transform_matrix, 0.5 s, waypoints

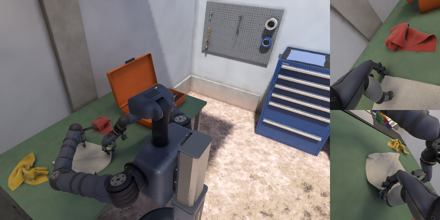R 442 -36 830, 0 0 -100, 62 78 0, 0, tips 16 41 122, 24 55 124, 6 54 124, -10 43 56, -22 42 51. L 655 -8 818, 0 0 -100, -82 57 0, 51, tips 15 -14 124, 23 -80 125, 6 -79 125, -10 -40 66, -22 -39 60. Base. Camera -342 559 1803, 45 -68 -58, -83 -55 1
right matrix: -0.783 0.622 -0.002 0.442 0.622 0.783 -0.001 -0.036 0.001 -0.002 -1.000 0.830; gripper: 0.000; thumb: 0.016 0.041 0.122; index: 0.024 0.055 0.124; middle: 0.006 0.054 0.124; ring: -0.010 0.043 0.056; little: -0.022 0.042 0.051
left matrix: -0.567 -0.824 0.004 0.655 -0.824 0.567 0.002 -0.008 -0.004 -0.002 -1.000 0.818; gripper: 0.051; thumb: 0.015 -0.014 0.124; index: 0.023 -0.080 0.125; middle: 0.006 -0.079 0.125; ring: -0.010 -0.040 0.066; little: -0.022 -0.039 0.060
base: 0.000 0.000 0.000

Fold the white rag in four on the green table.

right thumb: 0.016 0.043 0.121; index: 0.023 0.054 0.124; middle: 0.006 0.052 0.123; ring: -0.011 0.043 0.056; little: -0.021 0.041 0.051
left matrix: -0.567 -0.823 0.004 0.654 -0.823 0.567 0.002 -0.009 -0.004 -0.003 -1.000 0.814; index: 0.023 -0.079 0.125
